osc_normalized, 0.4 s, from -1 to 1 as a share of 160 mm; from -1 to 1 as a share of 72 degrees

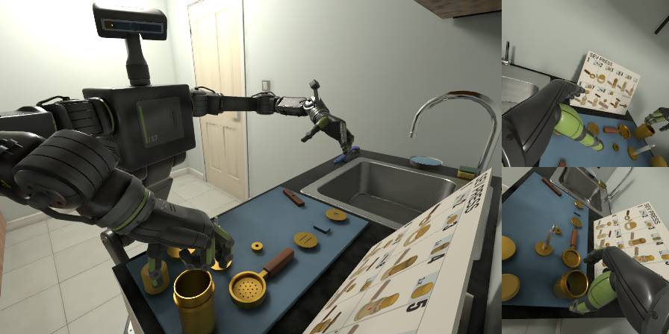R 510 -304 138, 0 0 -100, 55 84 0, 84, tips 15 -3 124, 23 96 125, 6 97 125, -10 40 66, -21 39 60. L 582 168 236, -7 -90 -43, -100 7 0, 96, tips 15 12 123, 21 -106 124, 4 -106 125, -13 -107 122, -28 -104 102. Base. Camera 743 -488 420, -49 79 -37, 85 52 -3

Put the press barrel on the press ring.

[0.008, -0.005, -0.186, 0.000, 0.000, 0.000, -0.75, 0.000, 0.000, 0.000, 0.000, 0.000, 0.000, 0.000, 0.000, 0.000, 0.000, 0.000, 0.000, 0.000, 0.000, 0.000, 0.003, 0.000, -0.001, 0.000, 0.000, 0.000, -1.00, 0.000, 0.000, 0.000, 0.000, 0.000, 0.000, 0.000, 0.000, 0.000, 0.000, 0.000, 0.000, 0.000, 0.000, 0.000, 0.000, 0.000, 0.000]
